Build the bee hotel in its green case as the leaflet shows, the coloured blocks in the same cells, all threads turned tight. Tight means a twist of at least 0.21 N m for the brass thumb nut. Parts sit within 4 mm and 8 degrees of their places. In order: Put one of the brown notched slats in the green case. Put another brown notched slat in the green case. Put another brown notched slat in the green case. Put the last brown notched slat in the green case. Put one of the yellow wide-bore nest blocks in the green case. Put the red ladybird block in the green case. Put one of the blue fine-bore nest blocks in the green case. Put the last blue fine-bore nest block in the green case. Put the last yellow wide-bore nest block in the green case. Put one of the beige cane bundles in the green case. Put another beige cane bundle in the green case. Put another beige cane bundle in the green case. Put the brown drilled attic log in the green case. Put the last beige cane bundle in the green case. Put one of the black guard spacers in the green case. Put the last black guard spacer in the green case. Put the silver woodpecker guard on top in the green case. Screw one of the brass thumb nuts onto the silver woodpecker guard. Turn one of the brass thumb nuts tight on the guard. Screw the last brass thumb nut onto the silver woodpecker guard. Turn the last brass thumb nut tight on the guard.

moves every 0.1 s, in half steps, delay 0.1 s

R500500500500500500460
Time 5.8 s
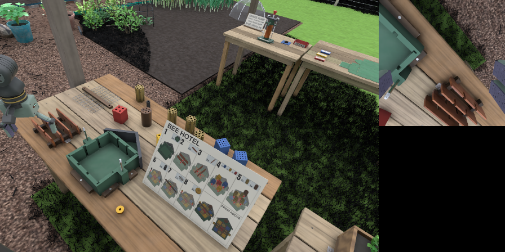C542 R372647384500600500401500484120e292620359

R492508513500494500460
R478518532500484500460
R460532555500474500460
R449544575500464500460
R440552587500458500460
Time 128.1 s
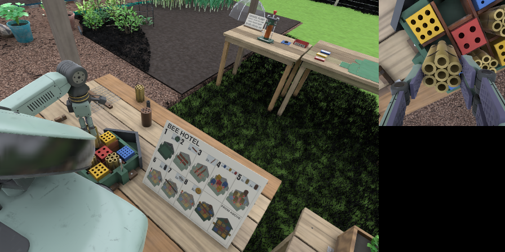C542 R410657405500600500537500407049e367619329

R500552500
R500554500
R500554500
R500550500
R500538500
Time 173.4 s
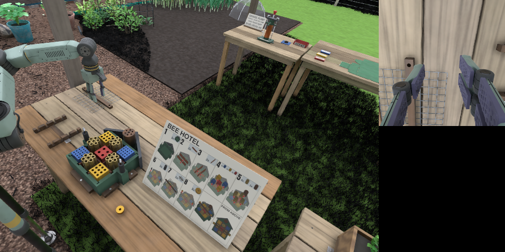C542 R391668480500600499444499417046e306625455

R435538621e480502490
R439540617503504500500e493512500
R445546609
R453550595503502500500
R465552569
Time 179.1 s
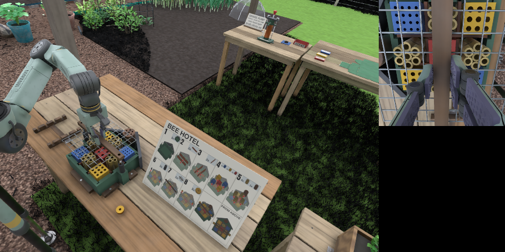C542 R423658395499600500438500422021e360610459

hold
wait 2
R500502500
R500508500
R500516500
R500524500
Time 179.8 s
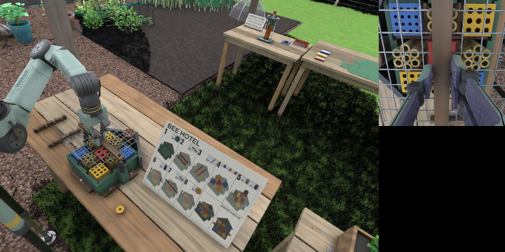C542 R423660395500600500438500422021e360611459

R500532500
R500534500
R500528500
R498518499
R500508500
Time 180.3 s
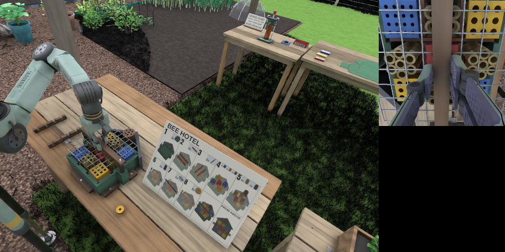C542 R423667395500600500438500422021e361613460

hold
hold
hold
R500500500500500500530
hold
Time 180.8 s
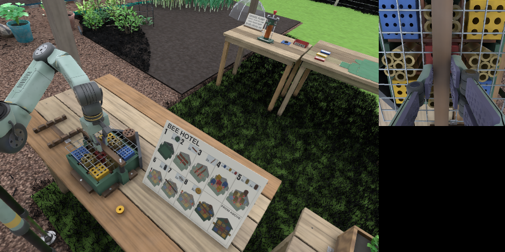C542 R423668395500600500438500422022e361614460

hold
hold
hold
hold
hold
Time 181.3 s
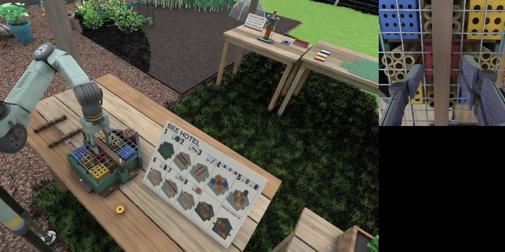C542 R423668395500600500438500422052e361614460

hold
R500482500
R500452500
R513438477500486500500e528480486
R533452437500458500500e581486476
R553478404500436500500e619486460
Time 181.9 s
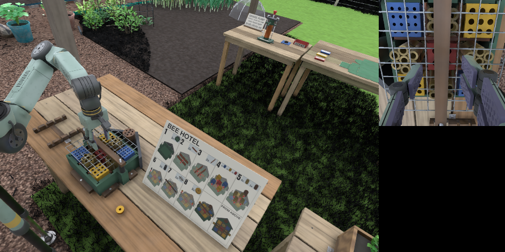C542 R424659392500600500443500418052e367611457

R562500386500422500500e640498446
R564516380500418500500e641508434
R561528383500420500500e630516428
R560540385498422499500e622526422
R559556389498424499500e606526420
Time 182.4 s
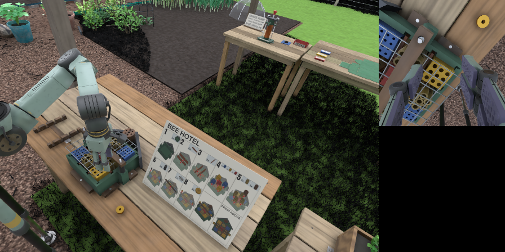C542 R440661363499600501508501400052e402612440

R551576403498436499500e591544431
R539594426498450499500e570554448
R525596451498468499500
R514578478500484497500
R505550494500494497500
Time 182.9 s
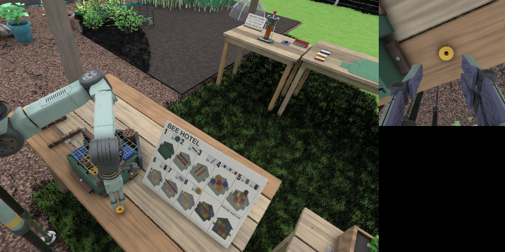C542 R450680344499600500550501413052e417621428

hold
R500506500
hold
hold
R500518500
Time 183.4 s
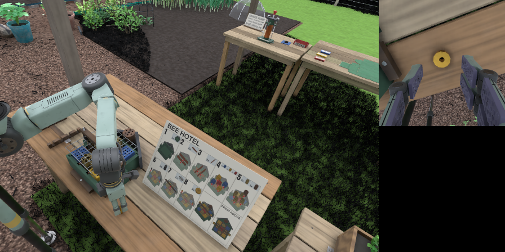C542 R450686343500600500552500415052e418623428

R500536500
R500548500
R500550500
R500542500
R500532500
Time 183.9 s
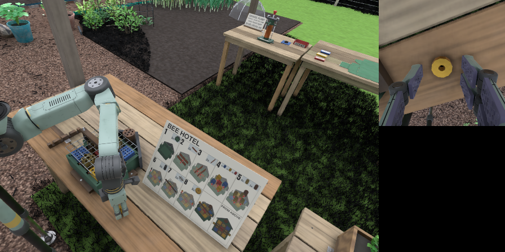C542 R450697343500600500552500415052e419628428

R500516500
R500506500
hold
hold
R500500500500500500470
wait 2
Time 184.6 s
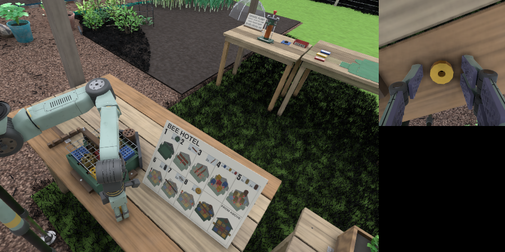C542 R450699343500600500552500415050e420629428

hold
hold
hold
hold
R500500500500500500493
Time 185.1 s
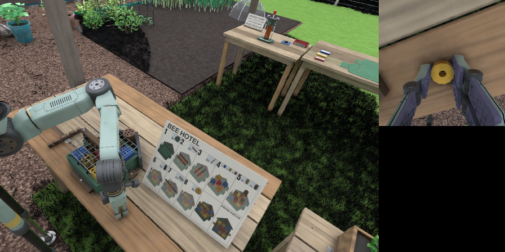C542 R450699343500600500552500415028e420629428

R500484500498500499504
R500454500
R501420506500496500500
R500392513500490503500e482454504
R497380528499480502500e469450514
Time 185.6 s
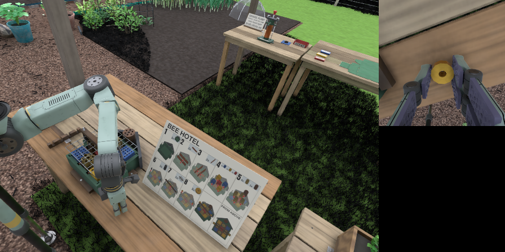C542 R450688344500600499554499416027e417622429

R493376545500466500500e456442524
R492390567502450501500
R489412587500434503500e435464549
R489438600500424503500e435492559
R490460603502422501500e431496558
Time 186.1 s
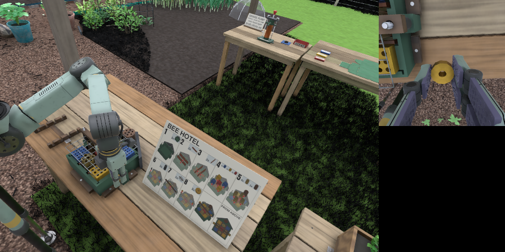C542 R449661357500600499579499439027e405612436

R490486586502432501500
R492512560502452501500
R496522532502476501500
hold
R500502503500498500500
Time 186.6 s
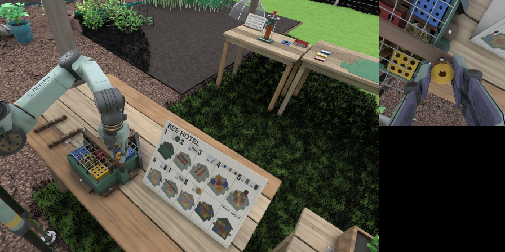C542 R447659376500600500599500485027e392611447

hold
hold
R500502500
R498506499
R498510499
R498512499
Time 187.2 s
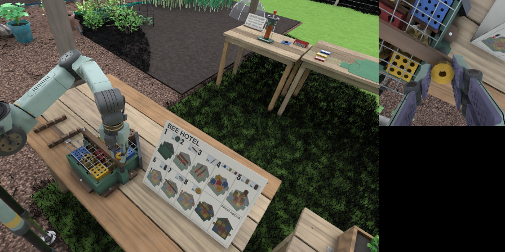C542 R446660376500600499599500485027e392612447

R500512500
R500510500
R500510500
R500510500
R500508500
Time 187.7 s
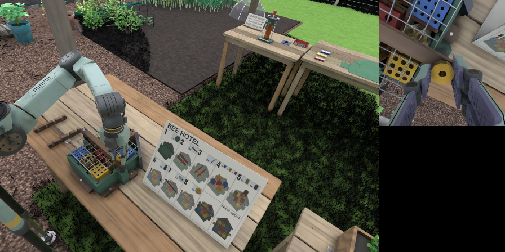C542 R446662376500600499599500485027e392613448

hold
hold
R500502500500544500500
R500502500500590500500e520542507
R502502501500612500500
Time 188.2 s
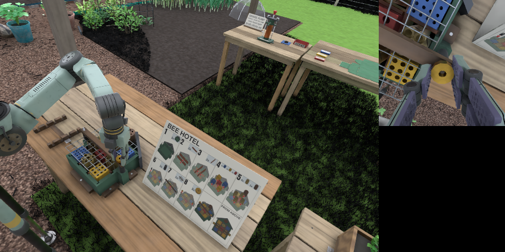C542 R446663376500600500597500474027e393614448

R502502501500614500500
R502502501498618499500e506518502
R503502500498618499500e502508501
R503502500498616499500e498498499
R503502500498614499500e504506498
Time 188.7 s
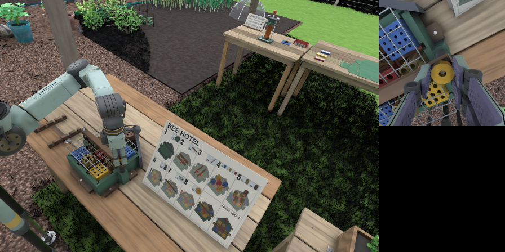C542 R446663376500600500529500404027e396622449

R503502500500614497500e498496499
R503502500500614497500e501500498
R504500498498616499500e500498500
R504500498500616500500e504502498
R502500497500614500500e501496498
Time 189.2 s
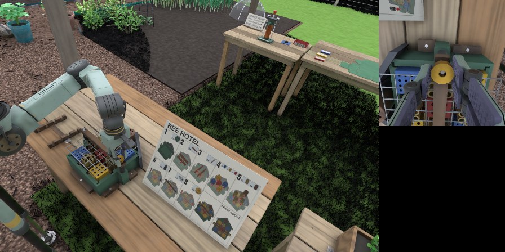C542 R447664376500600500433499426027e396622449

R502500497498616499500e503504500
R502500497498614499500e500500500
R502500497498614499500e501502498
R502500497498616499500e498496499
R501500496498618499500e502504501
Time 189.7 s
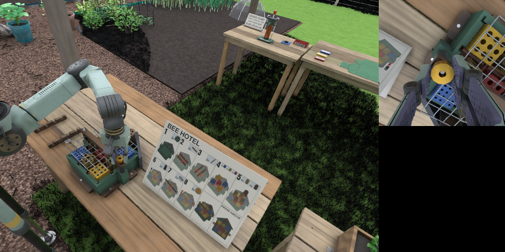C542 R447664376499600500401499517027e397622448

R501500496498614499500e499498502
R501500496498616499500e499500502
R500500497498614499500e497496500
R500500497498614499500e500502500
R500500497498614499500e499502502
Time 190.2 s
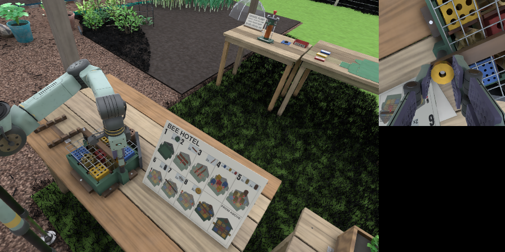C542 R447664376500600500474500597027e397621448

R500500497498614499500e504512501
R500500497498616499500
R498500499498608499500e509526502
R498500499498572499500
hold
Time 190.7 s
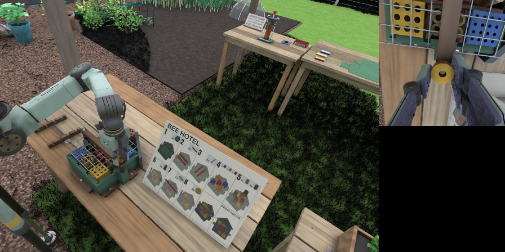C542 R446664376500600500560500580027e398625449

R500500497499504502500
hold
hold
R500500497500500500510
hold
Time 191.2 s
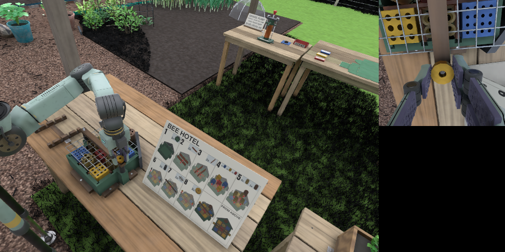C542 R446664376500600500569500572027e398626449

hold
hold
hold
hold
R500500500
hold
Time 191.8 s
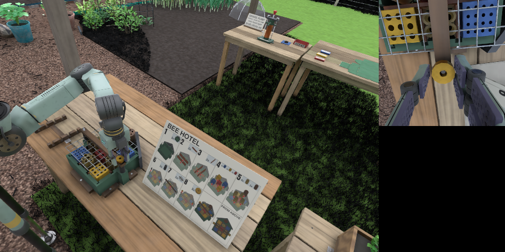C542 R446664375500600500569500572036e399626448

R502500501500492500500
R500500500500454500500
R501498498500412500500
R500498500500390500500e477450497
R502498501500388500500
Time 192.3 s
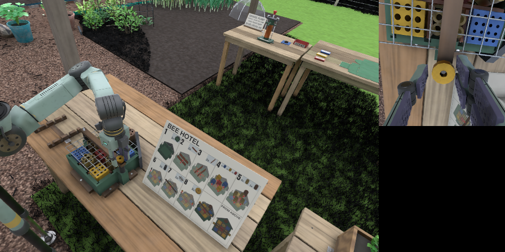C542 R447664375500600500543500590037e397622448

R502500501500388500500
R503500500497386500500e488472496
R502500501498384499500e493488500
R502500501500386500500e502504501
R500500500500388500500e498496499
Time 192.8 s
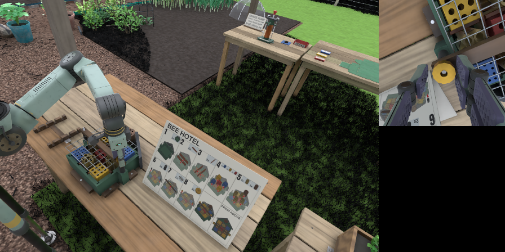C542 R447664376500600500438500579037e393613447

R500500500499384502500e500502500
R499500502500384500500e499500502
R502500501500384500500e502506501
R502500501500388500500e497496500
R500500500500388500500e499500502
